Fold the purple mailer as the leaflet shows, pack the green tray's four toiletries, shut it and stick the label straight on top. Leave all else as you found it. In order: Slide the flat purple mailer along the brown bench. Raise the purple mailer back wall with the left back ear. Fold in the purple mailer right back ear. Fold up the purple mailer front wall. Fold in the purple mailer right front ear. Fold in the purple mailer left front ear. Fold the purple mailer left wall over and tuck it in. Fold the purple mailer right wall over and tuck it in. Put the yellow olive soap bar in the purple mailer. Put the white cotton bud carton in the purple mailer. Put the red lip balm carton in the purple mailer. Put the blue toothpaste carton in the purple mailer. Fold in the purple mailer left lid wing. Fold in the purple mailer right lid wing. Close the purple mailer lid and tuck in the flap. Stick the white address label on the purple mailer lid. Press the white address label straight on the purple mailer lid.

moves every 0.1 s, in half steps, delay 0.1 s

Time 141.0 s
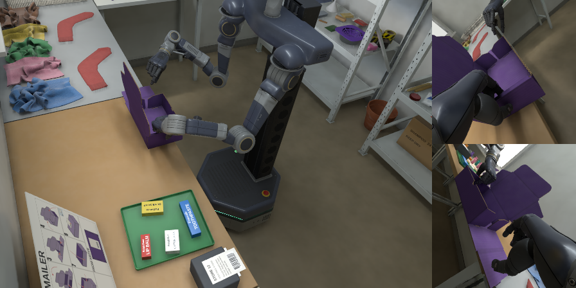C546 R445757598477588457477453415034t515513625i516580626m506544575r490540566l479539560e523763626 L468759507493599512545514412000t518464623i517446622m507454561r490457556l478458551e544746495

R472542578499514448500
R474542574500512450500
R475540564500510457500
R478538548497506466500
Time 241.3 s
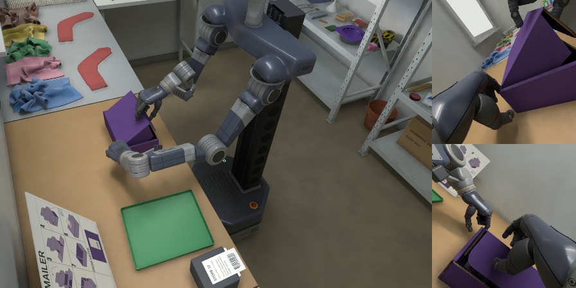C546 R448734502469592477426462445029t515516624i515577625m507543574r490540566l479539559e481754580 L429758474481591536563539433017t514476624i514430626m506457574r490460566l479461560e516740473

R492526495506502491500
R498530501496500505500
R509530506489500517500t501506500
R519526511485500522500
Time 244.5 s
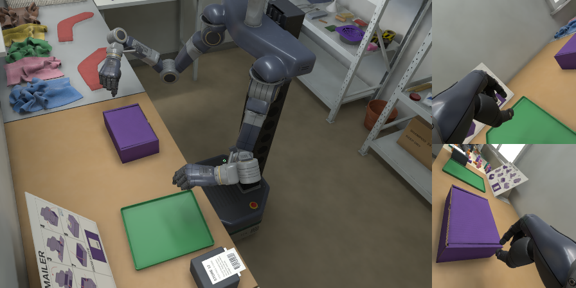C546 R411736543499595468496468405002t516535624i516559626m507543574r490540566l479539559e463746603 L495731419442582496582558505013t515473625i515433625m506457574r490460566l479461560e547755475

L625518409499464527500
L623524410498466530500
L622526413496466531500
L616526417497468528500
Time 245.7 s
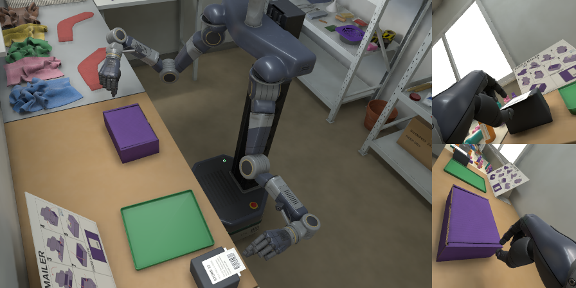C546 R411736542498595469496469405002t516535624i516559626m507543574r490540566l479539559e463746603 L544750374421547460536588531013t515473625i515433625m506457574r490460566l479461560e558751465

hold
hold
hold
hold
R498500501
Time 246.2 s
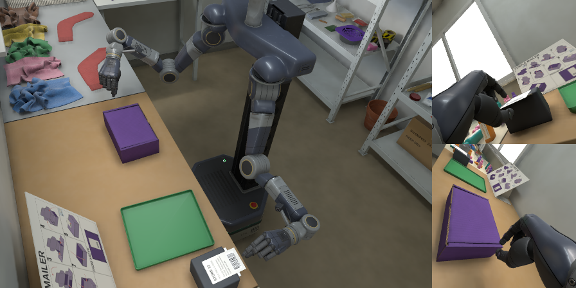C546 R411736542498595469496469405002t516535624i516559626m507543574r490540566l479539559e463746603 L544750375421547460536588532013t515473625i515433625m506457574r490460566l479461560e558751465

L499498503
hold
hold
L487502494
L471508488
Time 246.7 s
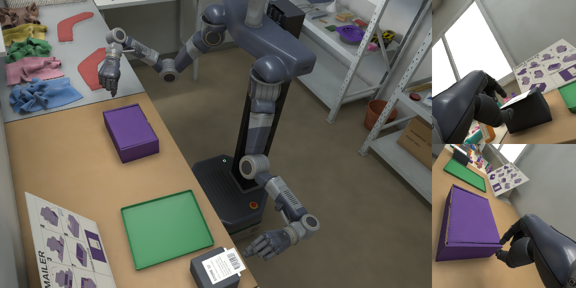C546 R411736542498595469496469405002t516535624i516559626m507543574r490540566l479539559e463746603 L543750374421547460536588532013t515473625i515433625m506457574r490460566l479461560e557751465

R501500502 L465508487
L468508488
L481504493
hold
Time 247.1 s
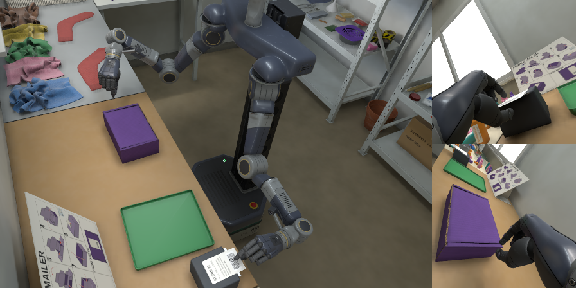C546 R410737542498595469496469405002t516535624i516559626m507543574r490540566l479539559e463746603 L536752371421547460537588532013t515473625i515433625m506457574r490460566l479461560e555750465

hold
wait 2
Lt500493499i500504500
hold
Lt500494500i500504500
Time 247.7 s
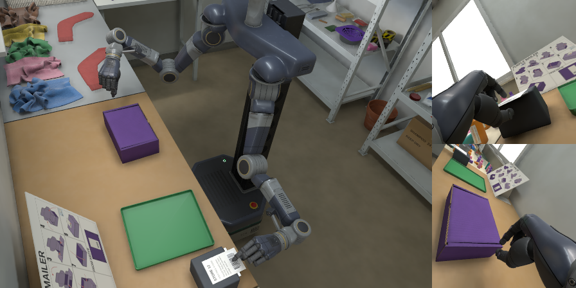C546 R411737542498595469496469405002t516535624i516559626m507543574r490540566l479539559e463746603 L536752371421547460536588532009t515470624i515435625m506457574r490460566l479461560e555750465

Lt500497500i501504500
Lt500497500i501504500
Lt499496500i500504500
Lt500496500i500504500
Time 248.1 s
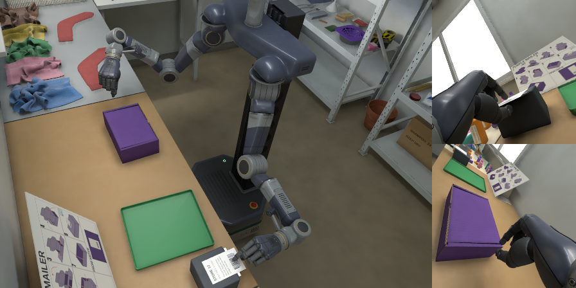C546 R411737542498595469496469405002t516535624i516559626m507543574r490540566l479539559e463746603 L536752371421547460536588532002t515465624i516439625m506457574r490460566l479461560e555750465

Lt500496500i500504500
Lt500496500i500504500
Lt500496500i501505500
Li500501500
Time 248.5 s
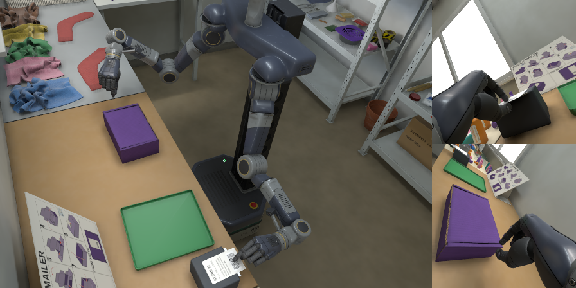C546 R411737542498595469496469405002t516535624i516559626m507543574r490540566l479539559e463746603 L537752371421547460536588532000t515461624i516443626m506457574r490460566l479461560e555750465

Lt500496498i501505498r500500499l500500499
Lt501493497i502509496m500500497r500500497l501500498
Lt501491496i502512495l501500497
Lm500500497r500500497
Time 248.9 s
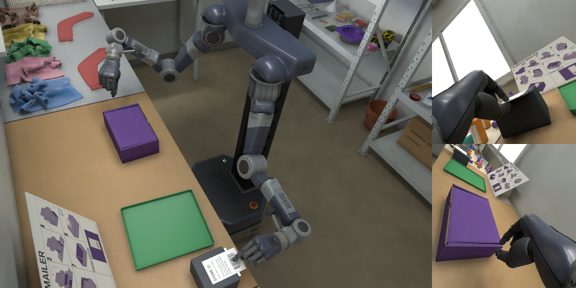C546 R410737542498595469496469405002t516535624i516559626m507543574r490540566l479539559e463746603 L536752371421547460536588532000t515458624i517444625m506457572r490460564l479461558e555750465

Lm500500497r500500497l501500497
Lm500500497r500500497
Lm500500497r500500497l501499498
Lm500500497r500500497l500500498
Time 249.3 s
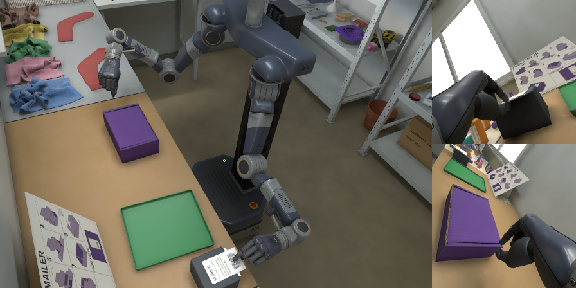C546 R410737542498595469496469405002t516535624i516559626m507543574r490540566l479539559e463746603 L536752371421547460536588531000t515458623i516445625m506456568r490460561l480461555e555750465

hold
Lm500500497r500499497l500500498
hold
L505492504m500500497l500499499
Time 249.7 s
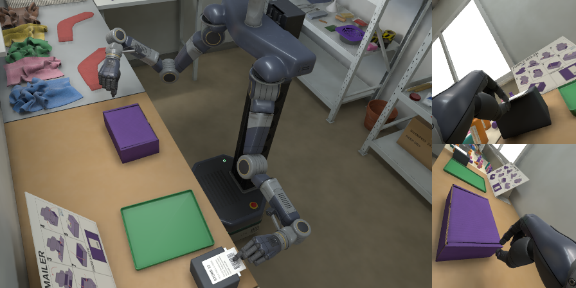C546 R410737542498595469496469405002t516535624i516559626m507543574r490540566l479539559e463746603 L536752371421547460536588531000t515458623i516445625m506456566r491460558l479461553e555750465

L509480506
L513460508502500496500m500499498r499499499l500499499
L517440511503500491500i501509497l500499499
L504432514506500487500r499499499
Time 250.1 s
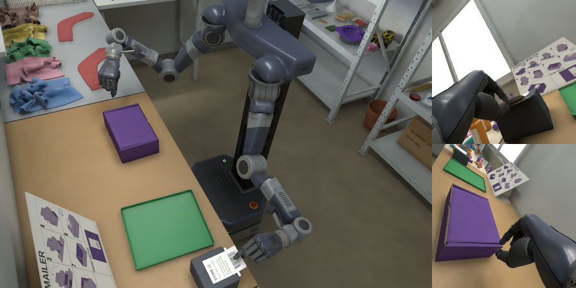C546 R410737542498595469496469405002t516535624i516559626m507543574r490540566l479539559e463746603 L538747372422549461538586533000t515457623i517447624m506456563r490459557l479460552e555750464

L486438519506500487500r500498499l500499499
L459452529505500490500
L433466544506500491500
L411472558505500490500
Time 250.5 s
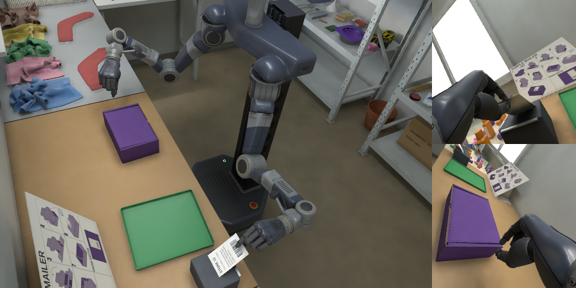C546 R411737542498595469496469405002t516535624i516559626m507543574r490540566l479539559e463746603 L533735377428558463546581537000t515458623i516447625m506455563r490457556l478458550e552753468

L393470567505500490500
L380470576505500490500
L375470579507500488500
L376470581507500488500
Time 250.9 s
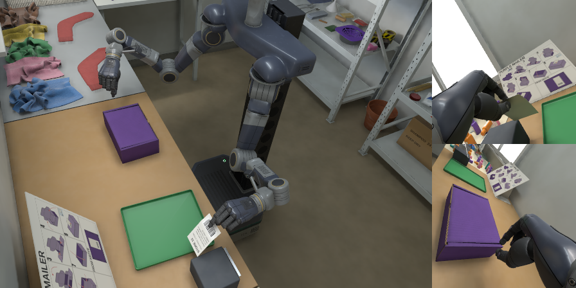C546 R410737542498595469496469405002t516535624i516559626m507543574r490540566l479539559e463746603 L509730392433566466553575540000t515458623i516447625m506455563r490457556l478458550e546758481

L381470585505500490500
L388476592505500492500
L399482602503500493500
L412486607
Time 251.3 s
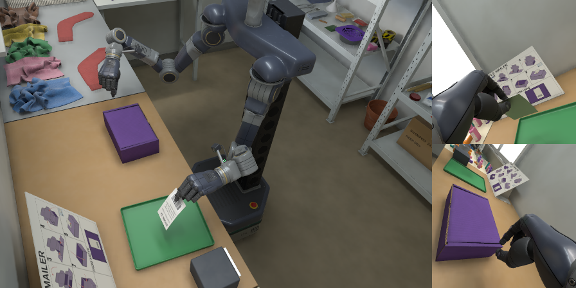C546 R410737542498595469496469405002t516535624i516559626m507543574r490540566l479539559e463746603 L480724414439573468559568543000t515458623i516447625m506455563r490457556l478458550e544760490

L424492614
L435498619
L441502622499500503500
L444504623
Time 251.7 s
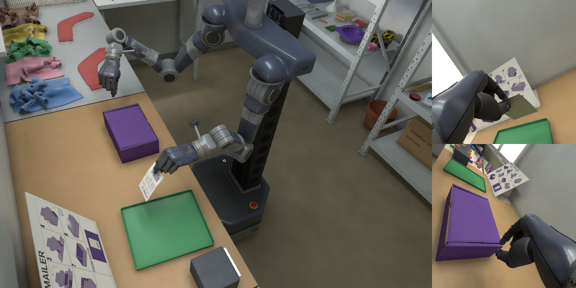C546 R410737542498595469496469405002t516535624i516559626m507543574r490540566l479539559e463746603 L466723436439573468559568543000t515458623i516447625m506455563r490457556l478458550e549763501

L447504623499500503500
L447504623498500504500
L447504623498500504500
L447506623499500503500
